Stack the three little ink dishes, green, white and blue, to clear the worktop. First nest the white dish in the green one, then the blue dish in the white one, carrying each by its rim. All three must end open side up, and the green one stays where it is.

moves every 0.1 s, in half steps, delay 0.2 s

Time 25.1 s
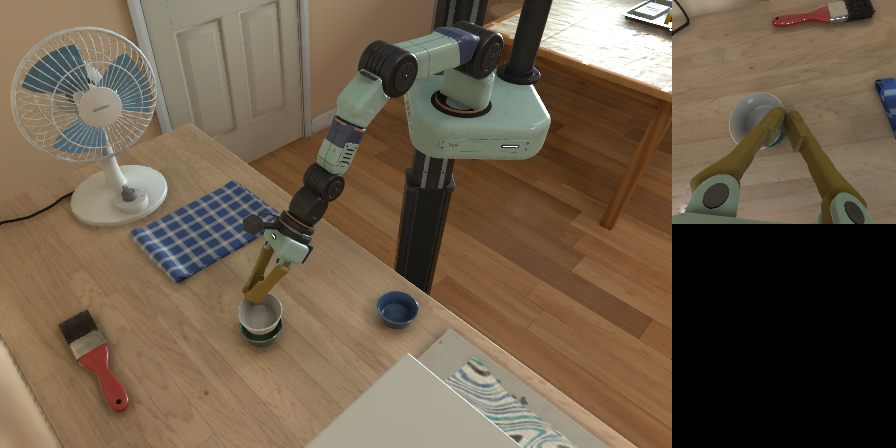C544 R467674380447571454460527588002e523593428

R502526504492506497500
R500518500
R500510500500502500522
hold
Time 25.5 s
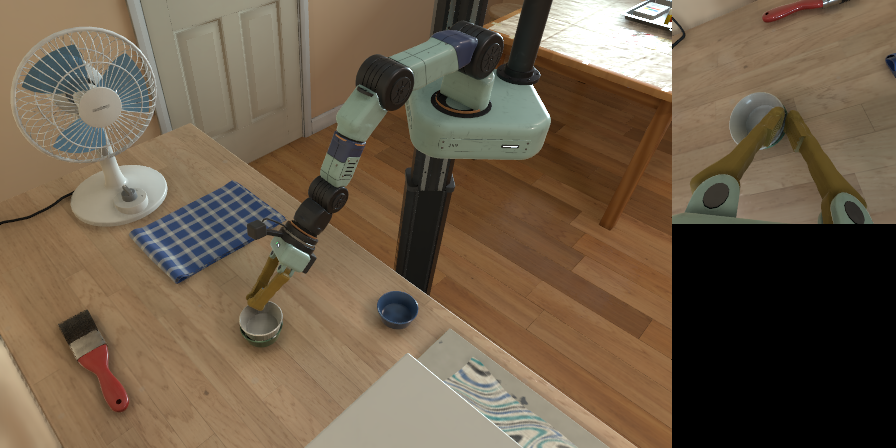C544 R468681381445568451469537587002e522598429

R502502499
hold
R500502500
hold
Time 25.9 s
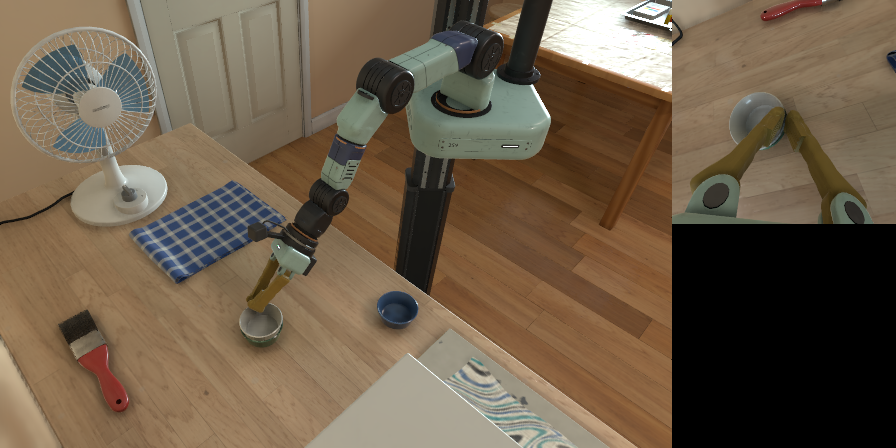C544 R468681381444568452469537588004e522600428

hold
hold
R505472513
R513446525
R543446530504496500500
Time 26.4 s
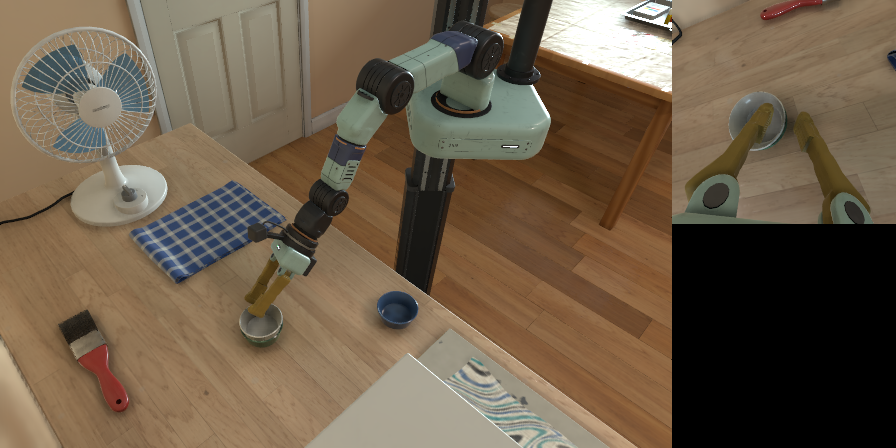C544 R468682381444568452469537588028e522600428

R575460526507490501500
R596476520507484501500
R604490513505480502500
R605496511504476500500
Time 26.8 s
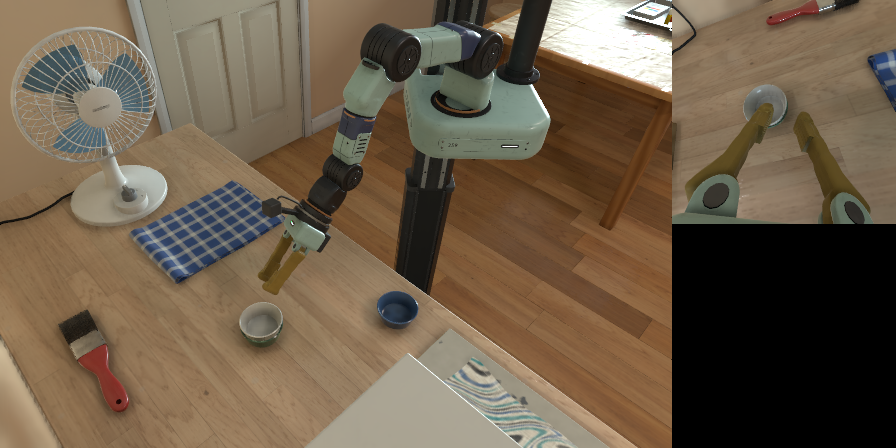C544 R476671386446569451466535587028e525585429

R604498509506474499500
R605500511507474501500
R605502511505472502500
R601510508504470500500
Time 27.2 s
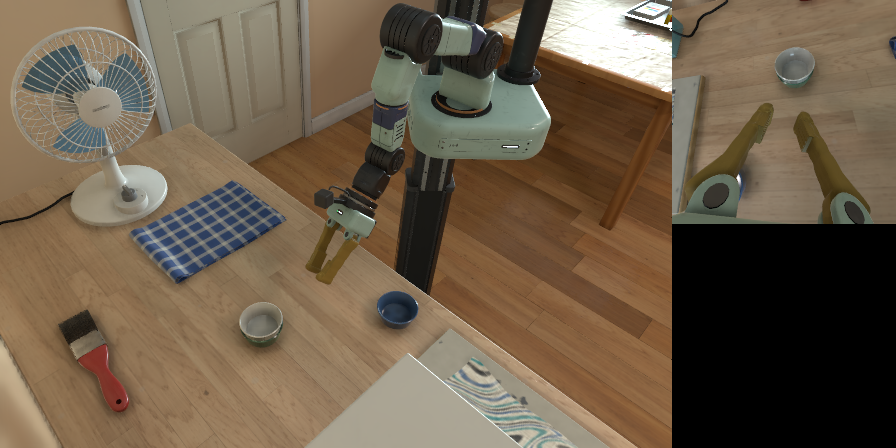C544 R499669389453570446452531582028e531578427

R590518505504470500500
R564524501504478500500
R535522498502488499500
R514516497
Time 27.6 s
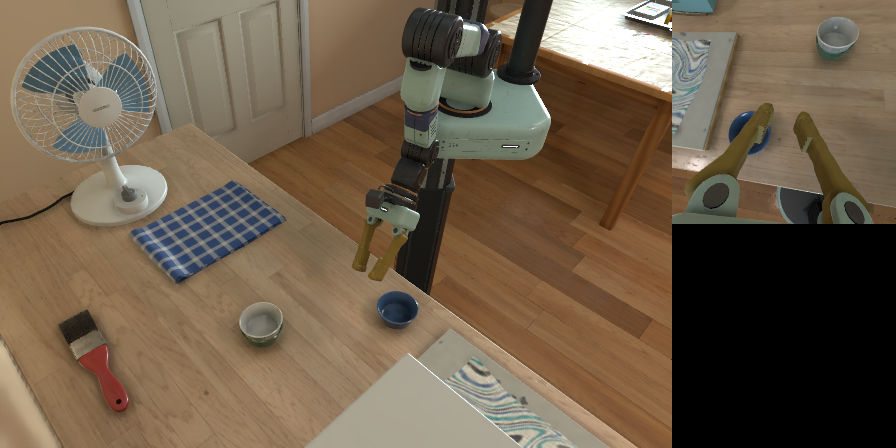C544 R520671391463572441436527572028e538578421

R505510497499496498500
R502504499
hold
hold
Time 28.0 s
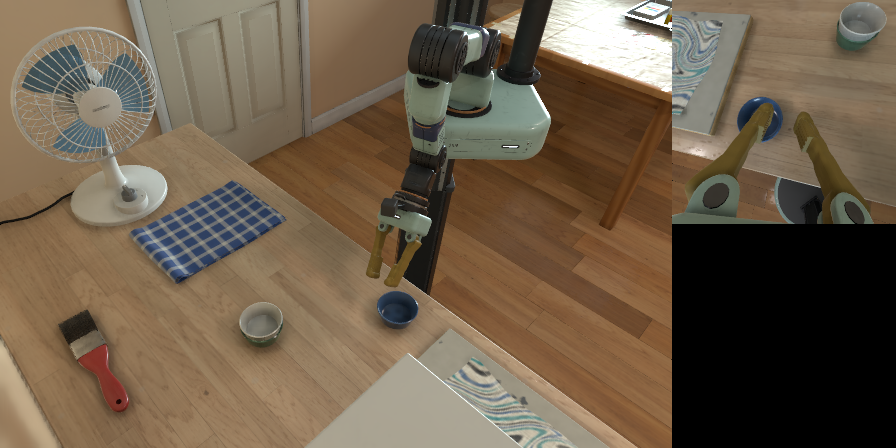C544 R524675391467572439432527569028e539582419

hold
R500522491501500502500
R500544482
R501544484500498500500
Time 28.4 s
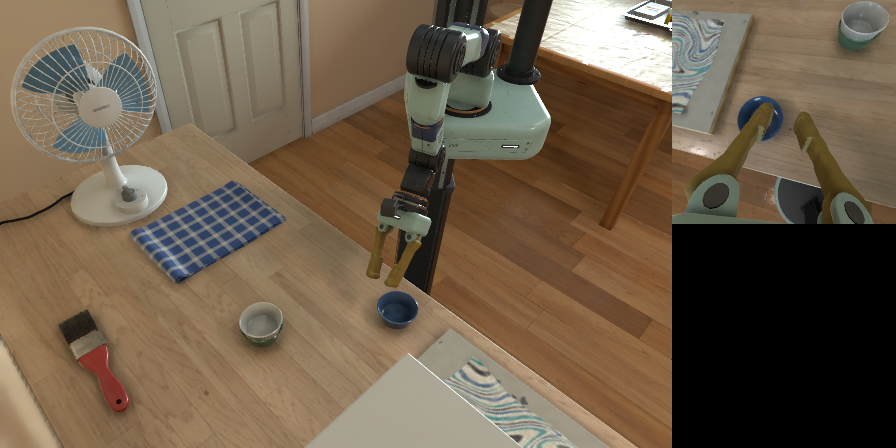C544 R524675391467572439432527568028e539582419

R502532490
R503518496502498499500
R502510499
hold
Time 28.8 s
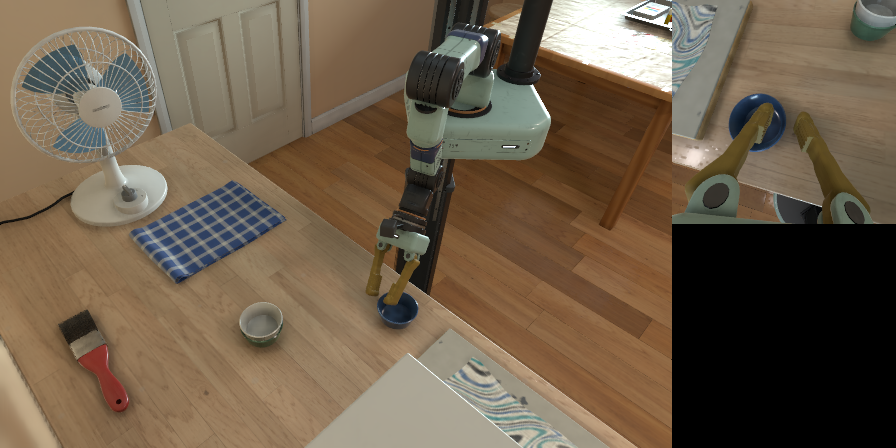C544 R524684387468572439431527568028e539590416

hold
hold
R500500500500500500472
hold
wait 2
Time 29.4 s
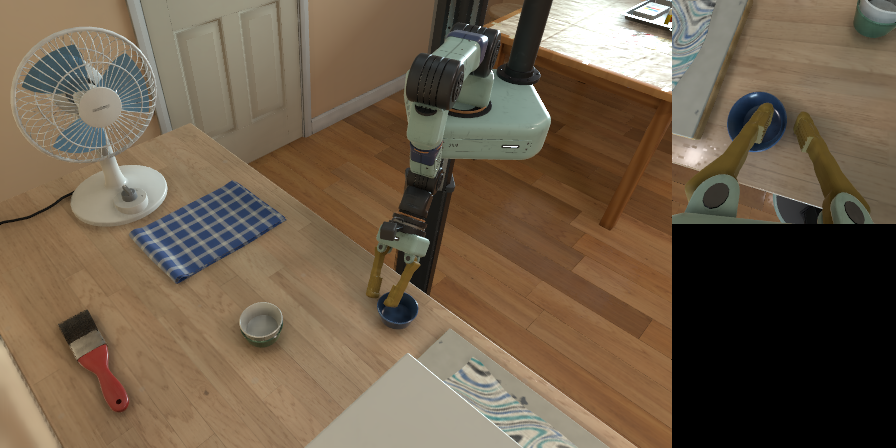C544 R525684387468573439431526567028e539591416

hold
hold
hold
hold
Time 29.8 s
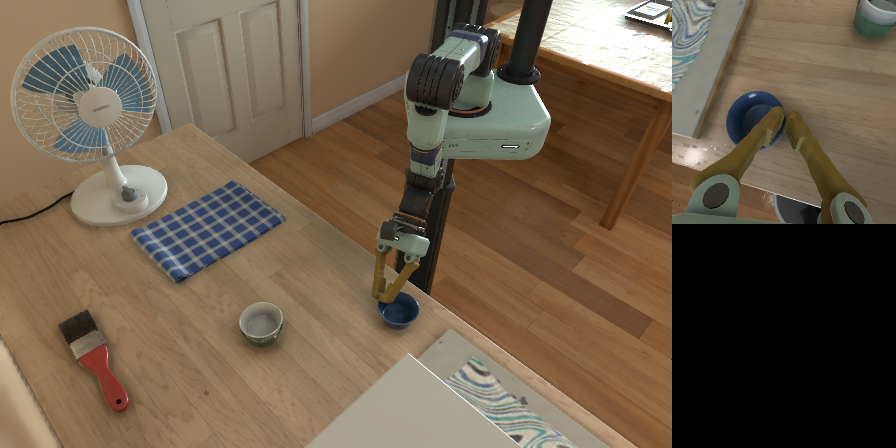C544 R525684387468573439431526567003e539591416

R500474500
R495446498500502500500
R470432495500508500500
R443430494498514501500
R416450490498520501500
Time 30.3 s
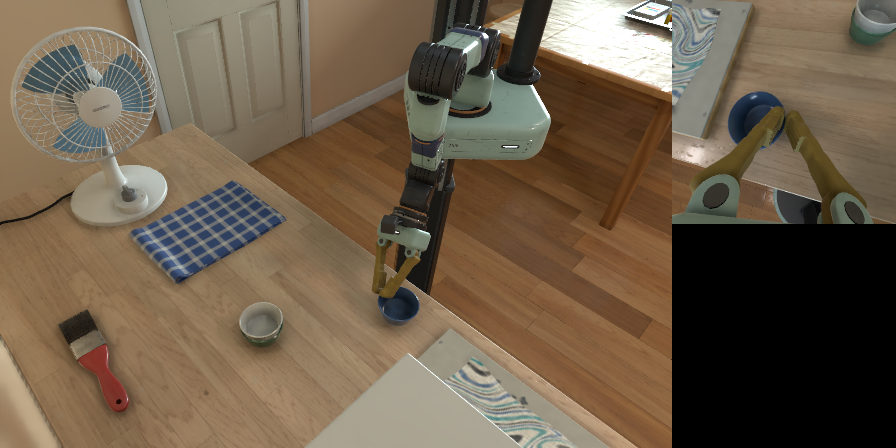C544 R524679387468573439431526568002e540585417

R398474486498524501500
R389490486498524501500
R389494486500524500500
R389496486501522502500
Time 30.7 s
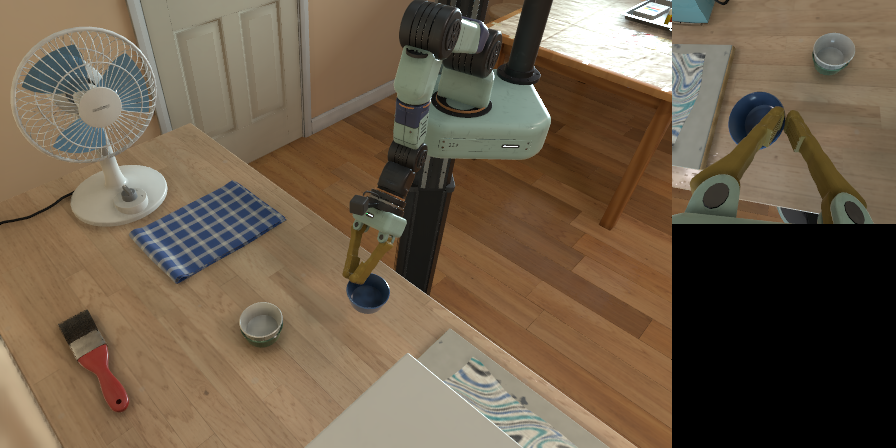C544 R508668385460573444441527576002e535575425

R392496487499520503500
R396500487498518501500
R406502488498514501500
R427510491499510503500
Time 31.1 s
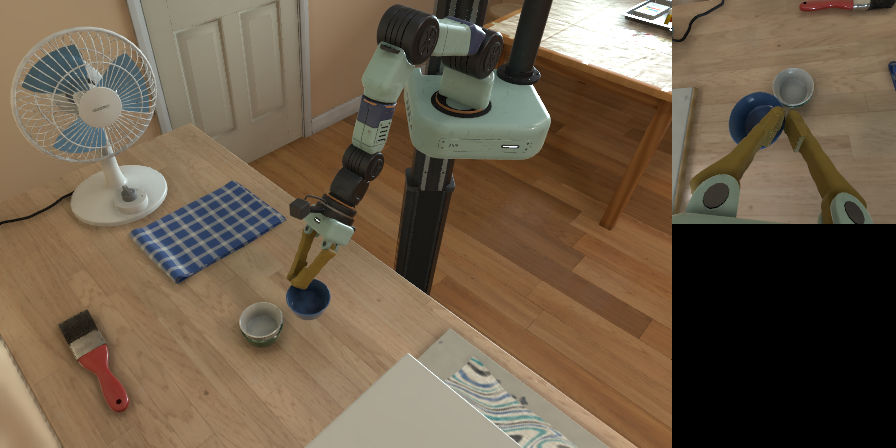C544 R484668382452573451453526584002e528580428

R453516495499508503500
R478512498
R495504498500500500500
hold
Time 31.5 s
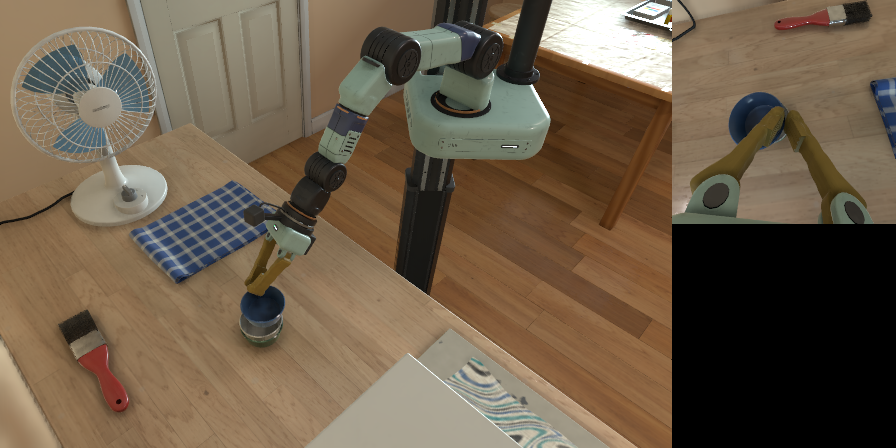C544 R468670380448572455460527588002e524588429

hold
R504518503488508499500
R507532505481516499500
R505534504487512500500
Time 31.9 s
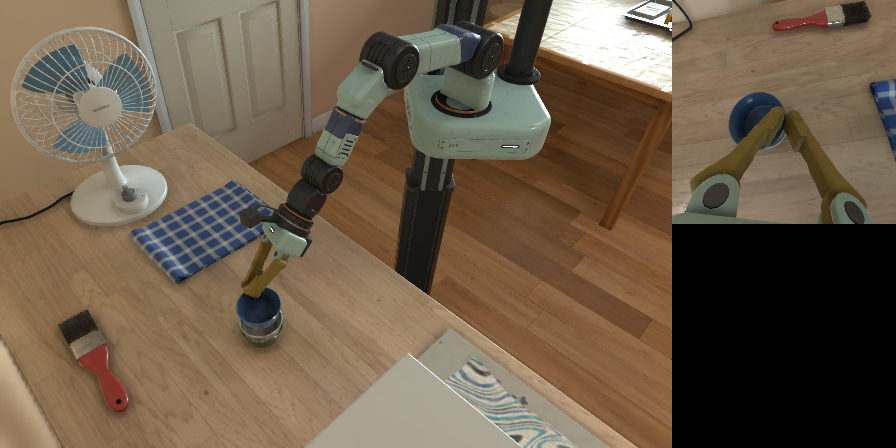C544 R467670380448572455460526588002e523590429

R503526501496504500500
R502516499
R500508500500500500522
R500504500
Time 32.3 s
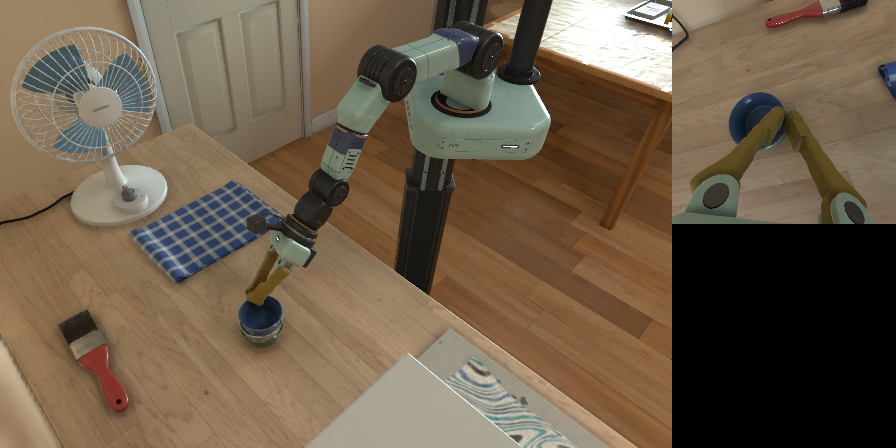C544 R468677381444568452467535588002e523595428

hold
hold
hold
hold
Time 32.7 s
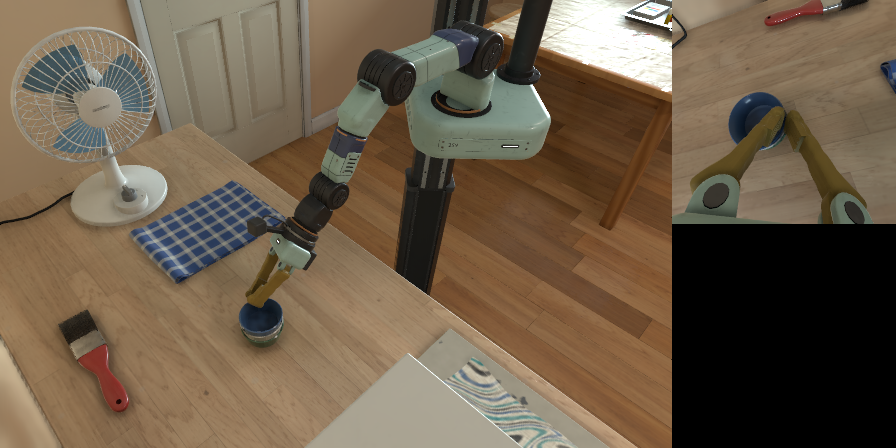C544 R468678381444568452467535588002e523596428

hold
hold
R502474512500502500500
R506446524500504500500
R518428538
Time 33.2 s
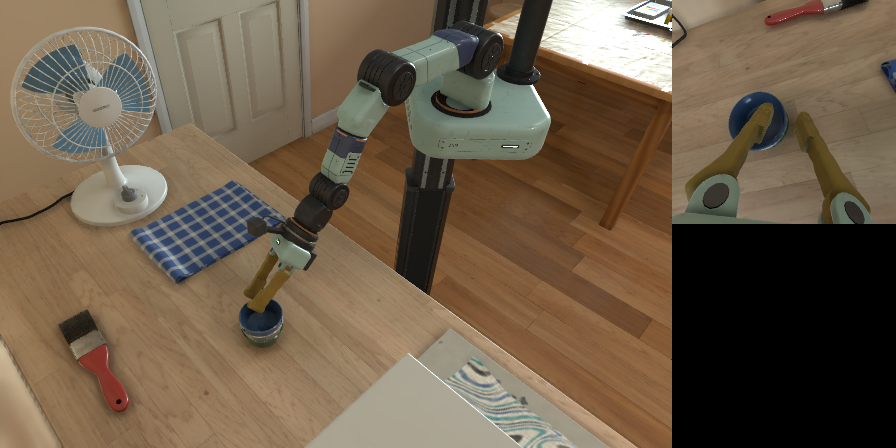C544 R468678380445568452467535588028e523596428

R530420545500502500540
R542420546500502500540
R544430545500502500540
R537446537500502500540
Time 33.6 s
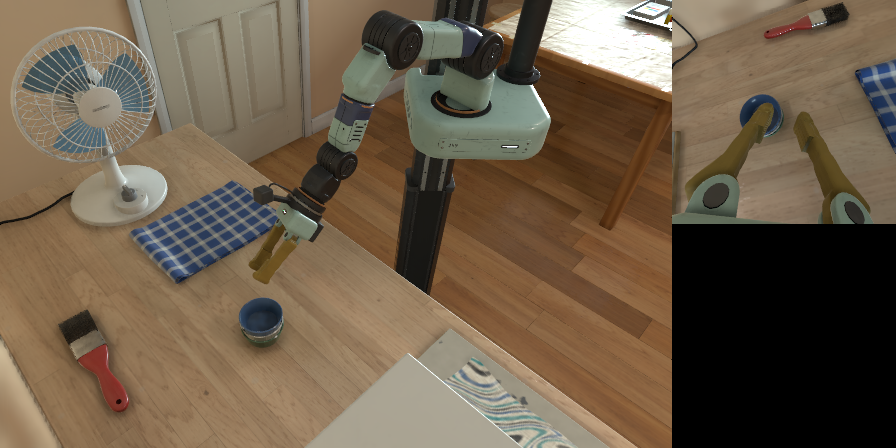C544 R472664388444568453469535588028e525580432

R527460526499502498540
R514478513499502498540
R505494504502500499532
hold
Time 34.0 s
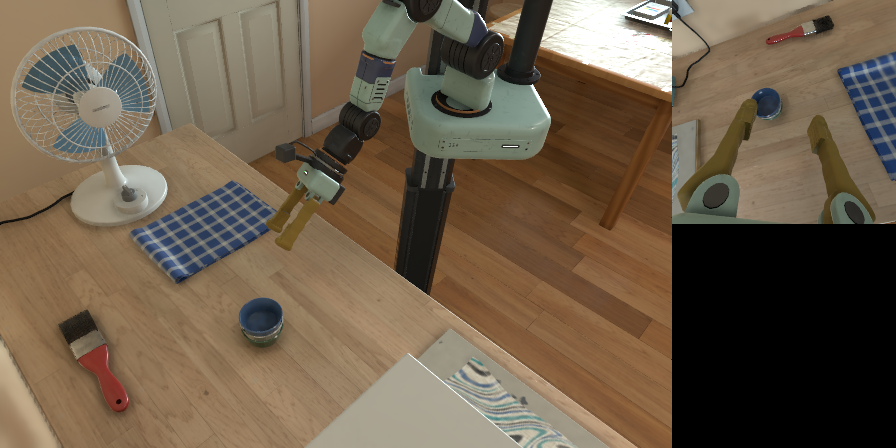C544 R480651396443568454470535589068e531566437

R500500500500500500500
hold
hold
hold
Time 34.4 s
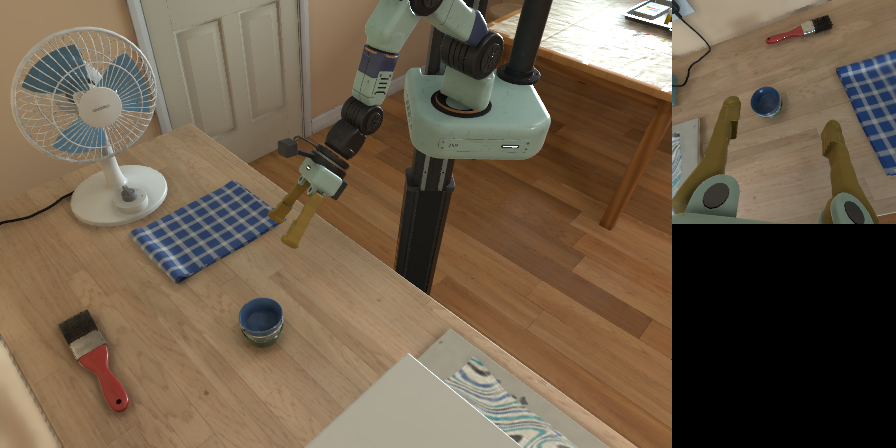C544 R480650396443568454470535589100e532565438

hold
hold
hold
hold
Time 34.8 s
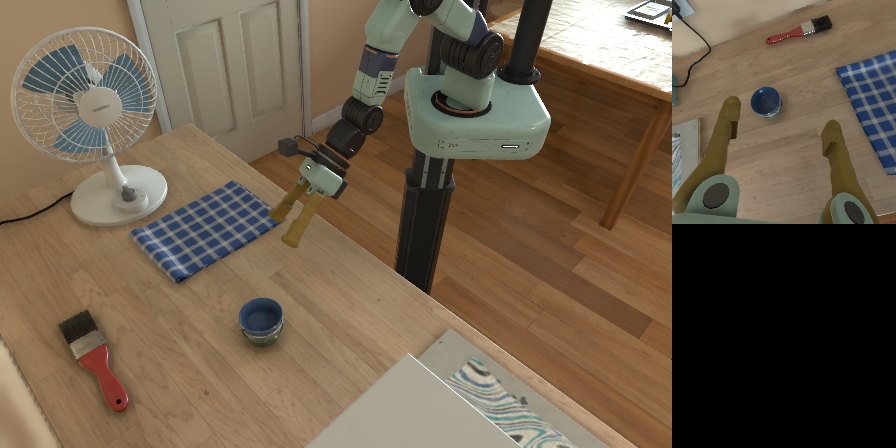C544 R480650396443568454470535589100e532565438

hold
hold
hold
hold
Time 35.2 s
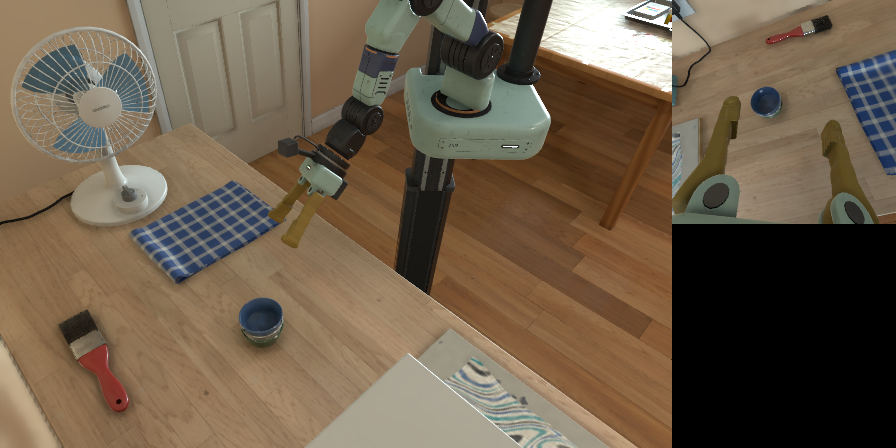C544 R480650396443568454470535589100e532565438

done
